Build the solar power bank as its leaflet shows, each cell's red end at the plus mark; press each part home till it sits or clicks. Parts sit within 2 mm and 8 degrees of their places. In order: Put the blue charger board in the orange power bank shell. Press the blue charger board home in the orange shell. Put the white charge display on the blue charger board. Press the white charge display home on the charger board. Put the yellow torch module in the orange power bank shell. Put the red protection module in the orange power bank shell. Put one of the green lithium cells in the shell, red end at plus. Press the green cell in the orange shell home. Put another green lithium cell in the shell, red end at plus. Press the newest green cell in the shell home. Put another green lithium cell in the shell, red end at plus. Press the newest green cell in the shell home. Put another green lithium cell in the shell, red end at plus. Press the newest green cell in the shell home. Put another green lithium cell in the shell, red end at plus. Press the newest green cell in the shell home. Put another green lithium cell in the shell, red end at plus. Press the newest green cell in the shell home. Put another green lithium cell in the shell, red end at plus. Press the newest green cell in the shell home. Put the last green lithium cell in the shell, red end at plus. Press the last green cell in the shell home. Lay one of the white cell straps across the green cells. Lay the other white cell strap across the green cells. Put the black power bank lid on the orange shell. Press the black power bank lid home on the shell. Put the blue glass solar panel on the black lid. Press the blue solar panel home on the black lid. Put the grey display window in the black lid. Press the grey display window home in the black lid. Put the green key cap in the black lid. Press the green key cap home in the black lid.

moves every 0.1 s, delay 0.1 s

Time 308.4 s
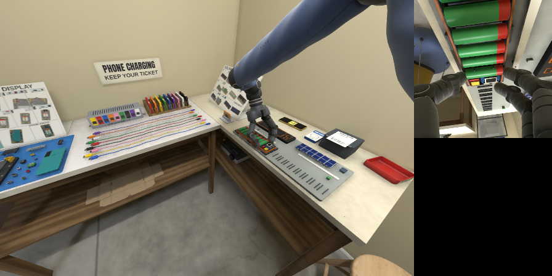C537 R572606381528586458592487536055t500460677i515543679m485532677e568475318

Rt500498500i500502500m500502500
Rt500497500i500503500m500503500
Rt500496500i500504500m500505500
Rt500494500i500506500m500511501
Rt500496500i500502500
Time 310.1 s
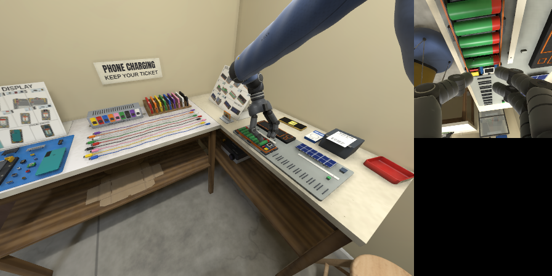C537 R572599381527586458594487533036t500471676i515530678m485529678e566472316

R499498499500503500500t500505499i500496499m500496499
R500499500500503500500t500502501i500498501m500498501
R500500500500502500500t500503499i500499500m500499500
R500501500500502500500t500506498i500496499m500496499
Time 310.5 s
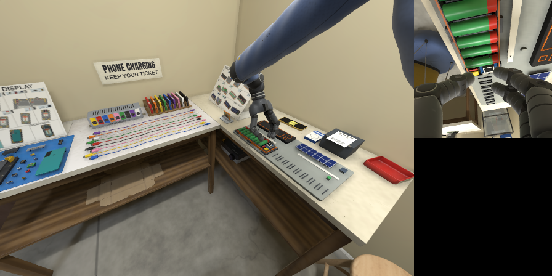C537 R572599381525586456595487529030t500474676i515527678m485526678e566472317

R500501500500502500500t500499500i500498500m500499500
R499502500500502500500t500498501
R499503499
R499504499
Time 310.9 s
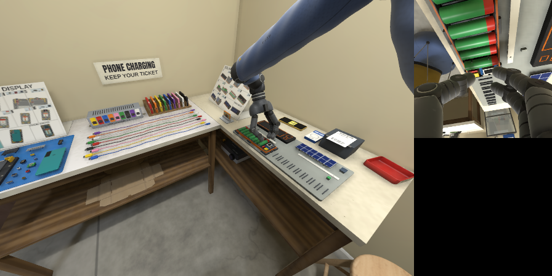C537 R572601381524586456596487526028t500474676i515525678m485525678e567473317

R499504499
R498505499
R499505499
R499505499
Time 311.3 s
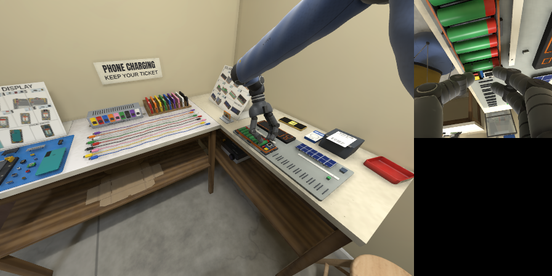C537 R572602382524586456596487526029t500474677i515525678m485525678e568475318

R499507499
R499509499
R499508499
hold
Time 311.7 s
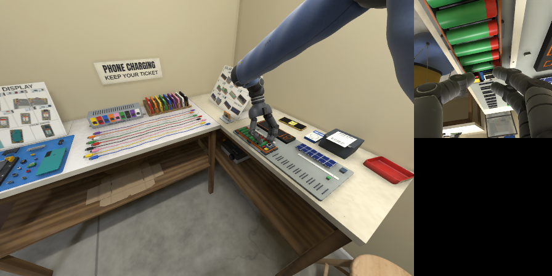C537 R572604382524587456596487526028t500475676i515526678m485525678e569476319

Ri500498501
Rt500498501
hold
R499505499i500498501
R500498499502500501500i500498501
R501491500505500502500t500498501
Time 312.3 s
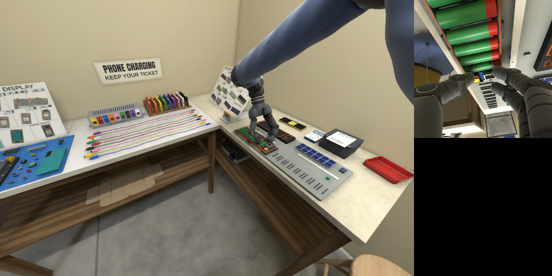C537 R573604382524587457596487526029t500474677i515525678m485525678e570475319

R503489501510499505500
R504490502514499508500t500501500i500500499e559483475
R505493502516499510500i500501499e568488472
R504496503517499511500
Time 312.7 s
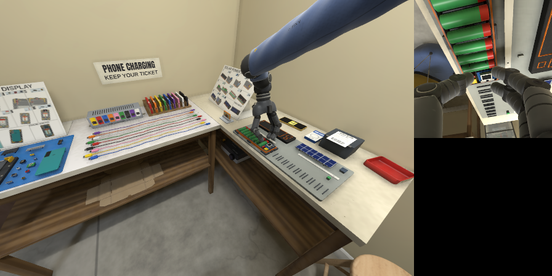C537 R574601383516595473596491526029t500473677i515524678m485525678e591468308

R504497504518499511500i500501500
R504498504518499510500e570508470
R503499503515499509500e560513476
R502500502509499506500
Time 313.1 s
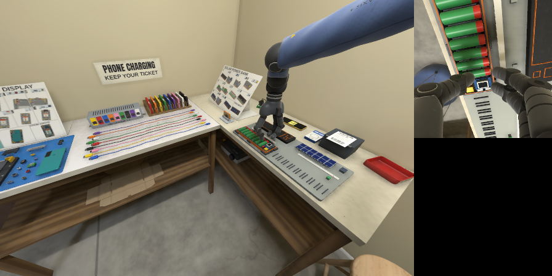C537 R576601386503600496596498526029t500474677i515525678m485525678e617469296

R500499501504500503500
hold
hold
hold
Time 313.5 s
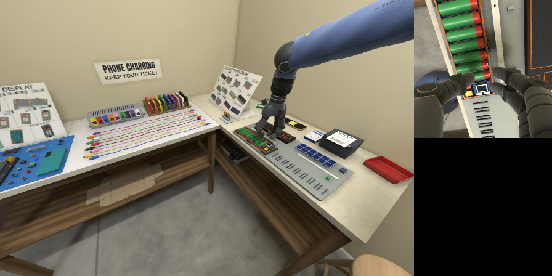C537 R576601386500600500596500526029t500474677i515525678m485525678e622470294

hold
Rt500499499i500501500
Rt500490503i500510503m500509503
Rt500470507i500525505m500525505
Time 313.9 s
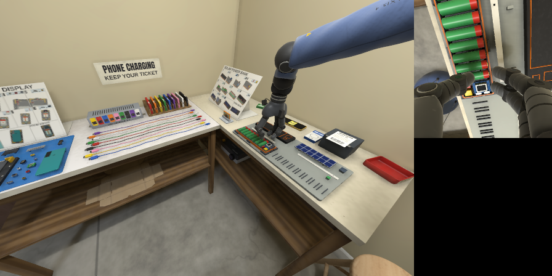C537 R576601386500600500596500526032t500472677i515527679m485526678e622470294

Rt500449504i500545505m500548504
Rt500448498i500545501m500549500
Rt500464494i500542495m500536496
Rt500482495i500526494m500522495
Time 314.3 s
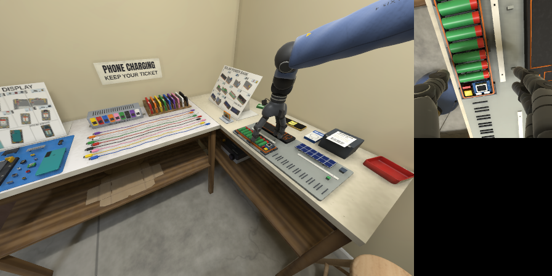C537 R576601386500600500596500526138t500416680i515576683m485578682e622470294

Rt500492497m500513496
Rt500495498
R499499500t500502499i500497499m500498499
R500499501t500511499i500489499m500489499
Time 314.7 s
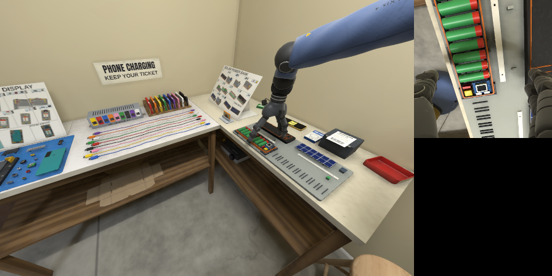C537 R576601386500600500596500526152t500409677i515589679m485589678e622471294

R501500502500499500500i500489500m500489500
R501500503t500511499i500489499m500489499
R501499503t500508500i500489500m500489500
R501499503501499499500t500507500i500489500m500488500
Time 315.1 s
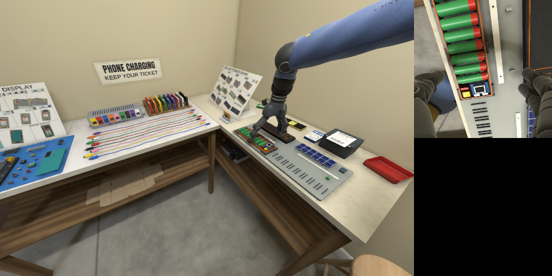C537 R577602387500600499596500527128t500424677i515574678m485574678e621471294

R502499503t500506500i500488500m500488500
R502499504t500506500i500488500m500488500
R503499504500499500500t500507500i500488500m500488500
R503499505t500508500i500488500m500488500
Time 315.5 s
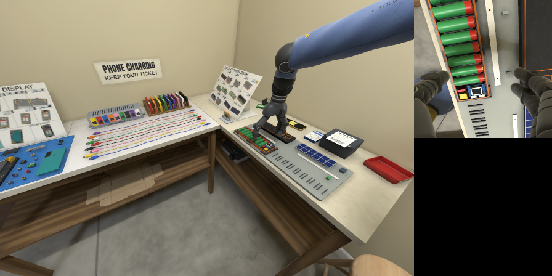C537 R578602389501600500596499529106t500431677i515560678m485559678e621471295

R503499505500499499500t500509500i500488500m500488500
R502499505501498499500t500509500i500488497m500488496
R503499506501498499500t500509500i500488492m500488491
R504499507t500509500i500488486m500487485
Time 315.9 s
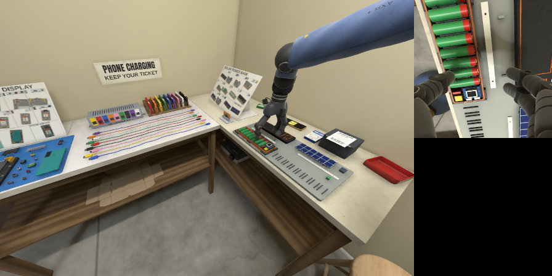C537 R580602392502600501595498531080t500442677i515545675m485544674e620471296

R504500507500498499500t500509500i500488485m500488486
R504501507501497499500t500511495i500489489m500490490
R504500507501498499500t500512490i500490495m500490496
R505500508501498499500t500512486i500493499m500494499
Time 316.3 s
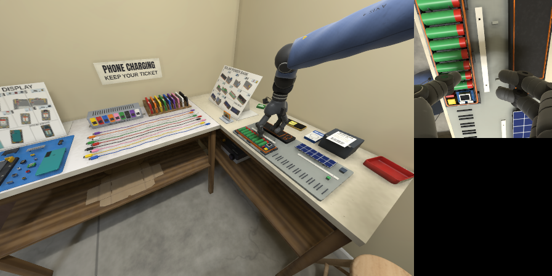C537 R582603395503600501594497534053t500455673i515530660m485530660e619472297

R505500509501497498500t500512486i500495500m500496500
R505500509501497498500t500510491
R505500508501497498500t500508496m500499500
R506500508t500506499
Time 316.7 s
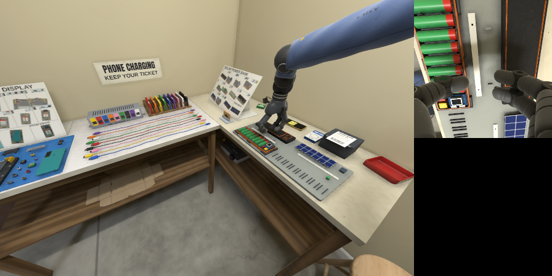C537 R585603399505600502593495537035t500468659i515526660m485526660e617472299

R505500508500497499500t500494504i500499500m500499500
R505500508500497499500t500503500i500500499
R504500507501497499500i500500499
R504501506501498499500i500501500
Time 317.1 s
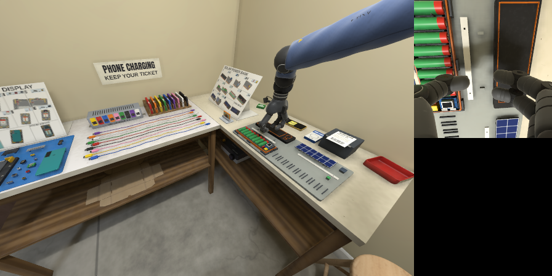C537 R588604402506600503591494541032t500471660i515525660m485525660e615473300

R504501506501498498500i500500501
R504501507
R504500506500498499500
R504501505500498499500
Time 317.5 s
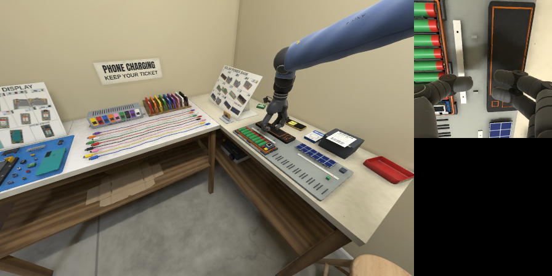C537 R590605405507600503590492543030t500473659i515525660m485525660e614474302

R503501505501498499500
R502501505
R502501505500499499500
R502501505500499499500
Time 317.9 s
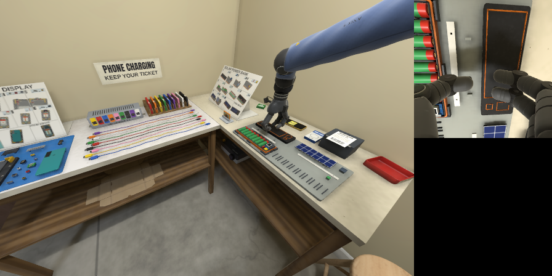C537 R592606407508600504589491545030t500473659i515525660m485525660e613475304

R502501504
R502501503501499499500
R502501503
R501501503500499500500
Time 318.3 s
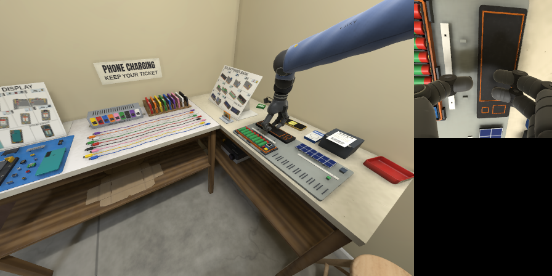C537 R593607409509599505588490546030t500473659i515525660m485525660e612476305

R501501503500499500500
R501501502
R500501501
R500501501500499499500
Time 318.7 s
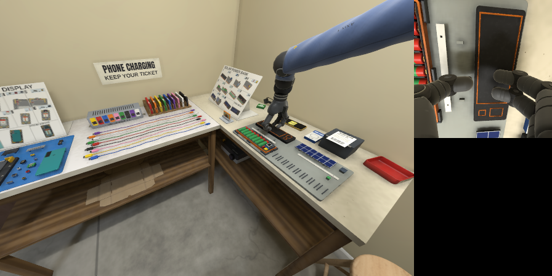C537 R594608410509600505588490547030t500473659i515525660m485525660e612477305

R500501501
R499501500
R499501499
hold
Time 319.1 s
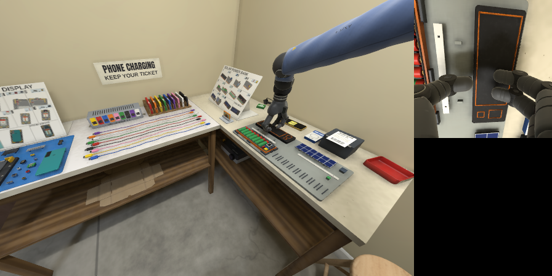C537 R594609410509599504587490548030t500473659i515525660m485525660e611477306

hold
hold
R499502500
R499505500
R499505500
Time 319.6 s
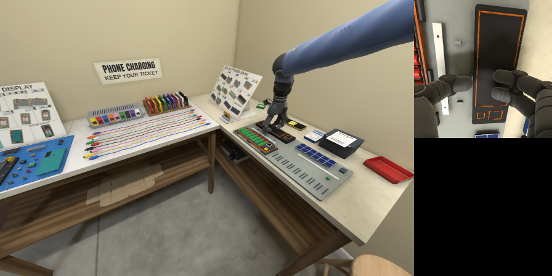C537 R594610411509599505587490548030t500473659i515525660m485525660e612478306

R499503499501500500500
R499502499
hold
R502500502
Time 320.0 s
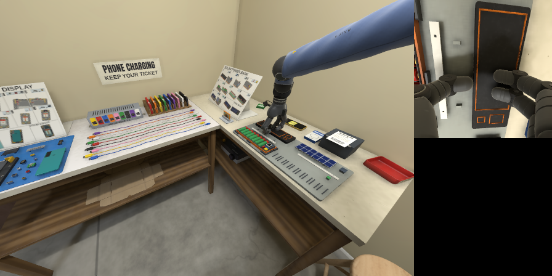C537 R594612411509599505587489548030t500473659i515525660m485525660e612479306

R505499503
R507499504
R507498503
R504498502
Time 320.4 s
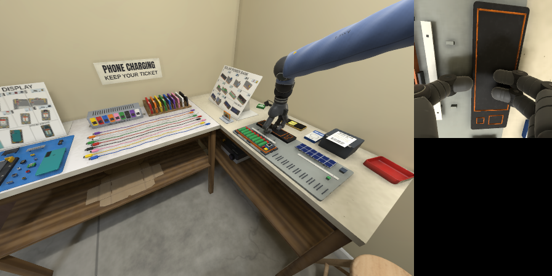C537 R597612412509599505587489548030t500473659i515525660m485525660e613480307

hold
hold
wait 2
R496490498499500501500t500504500i500495500m500496500
R491483495498500503500t500511500i500489500m500489500
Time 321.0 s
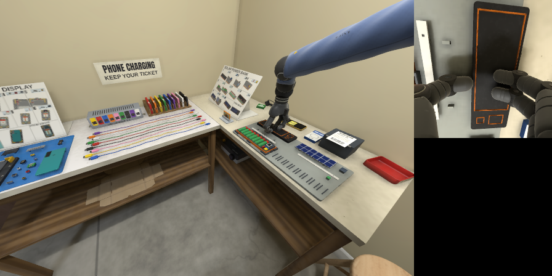C537 R597612412509599505587490548030t500473659i515525660m485525660e613479307

R481483488495500510500t500502499i500498499m500498499
R471490482491500516500t500501500i500497500m500498500
R469496481489499518500t500502500i500496500m500496500
R470500482490499517500t500503500i500495500m500496500
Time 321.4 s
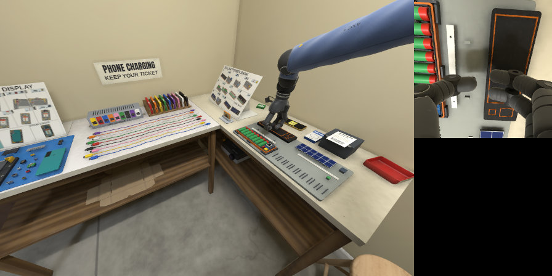C537 R588606407493600497587507548020t500478659i515520660m485520660e618480305

R476502486493500513500t500504500m500495500
R482502489495500509500t500501499m500499499
R490501494497500505500t500503498i500497498m500497499
Rt500500499i500499500m500499500
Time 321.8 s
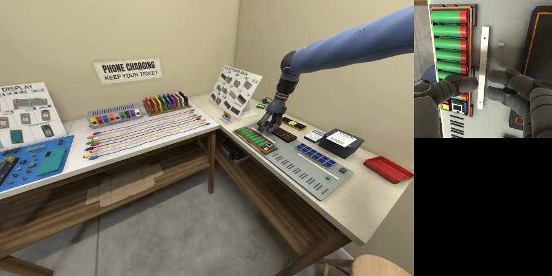C537 R579607402477597488584526547011t500482658i515515660m485515660e622485305

Rt500502499i500497499m500498500
Rt500501501i500501501m500500501
R499500499t500502500i500499500m500499500
R499505499t500501501i500501500m500501500
R499510499i500501500
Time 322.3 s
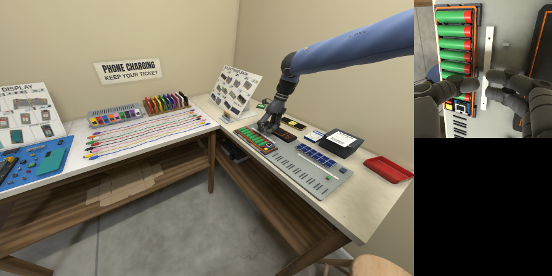C537 R579608402476596487584527547007t500484658i515513660m485514660e623485305

R499512500
R499509500
R498505500
R498503499
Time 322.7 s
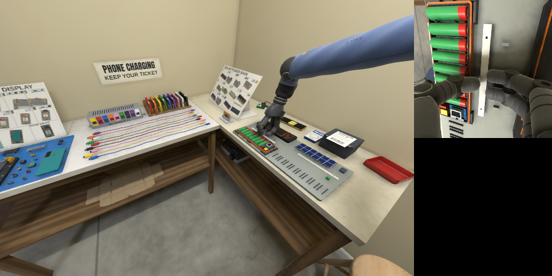C537 R579612402476596487584527547008t500484658i515514660m485515660e623488306

R499502499
R499501499
hold
R499499499t500505500i500495500m500496500
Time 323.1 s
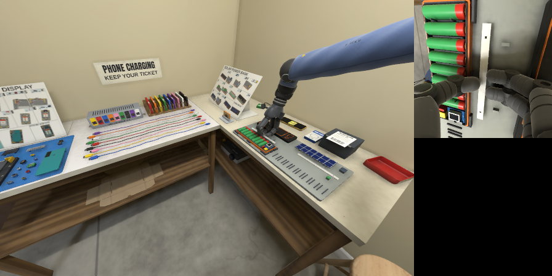C537 R579614401476596487584527547008t500484658i515514660m485515660e624489306

hold
Rm500496500
Rt500501498i500499499m500500499
Rt500505496i500497498m500498498
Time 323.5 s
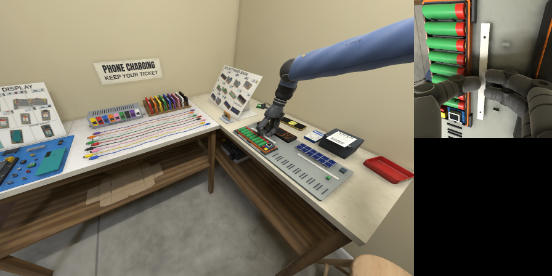C537 R579614401476596487584527547004t500485660i515512660m485512660e624488306

Rt500508494i500495497m500496497
R498492500t500509494m500495498
R498481500t500510494i500495498
R489476498501500497500
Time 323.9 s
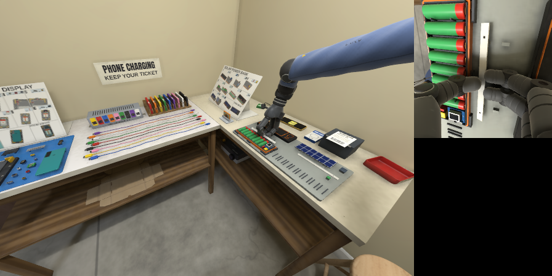C537 R579612401476596487584527547002t500486660i515510658m485510658e623487305

R473481496503500493500t500510493m500497500
R465492495505500491500
R472501497504500492500
R484505498502500496500
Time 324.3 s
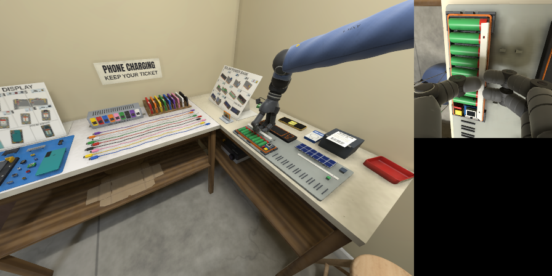C537 R569606401486599492586517548001t500486660i515510658m485510658e616480306

R494503499501500499500
R499500499
hold
hold
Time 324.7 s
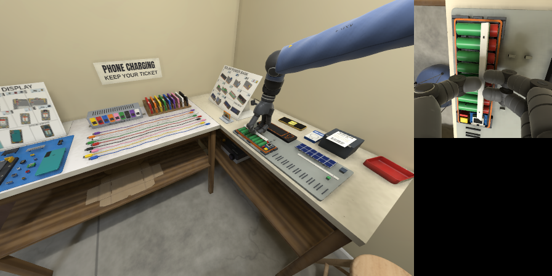C537 R567608400488599493587514548001t500486660i515510658m485510658e616481306

R498500500t500511491i500497500
R499501500
R499502500500501500500
R499502500
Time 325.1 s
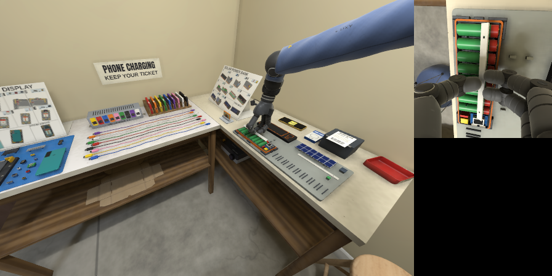C537 R567608400487599493587514548002t500486660i515510658m485510658e616481306

R499502499
R499501499
hold
Ri500497501m500498501
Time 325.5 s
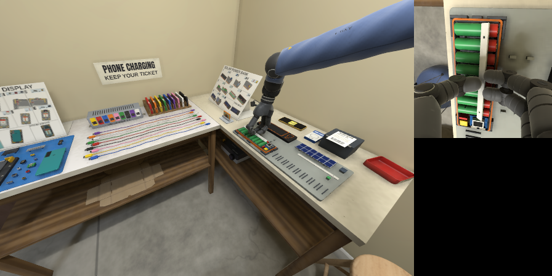C537 R567610400487599493587514547002t500486660i515510658m485510658e616482307

hold
hold
hold
Rt500509493i500497499
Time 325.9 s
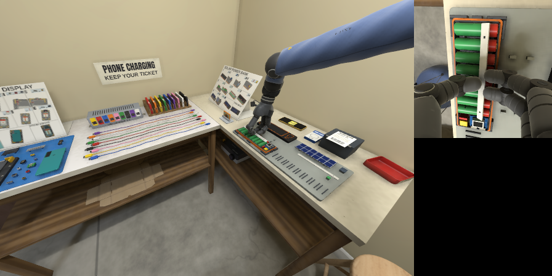C537 R567610400487599493587514547002t500486660i515511659m485511659e616482307

Rt500503498i500499500m500499500
Rt500499500i500501500m500501500
Rt500498500i500502500m500502500
Rt500496500i500504500m500504500
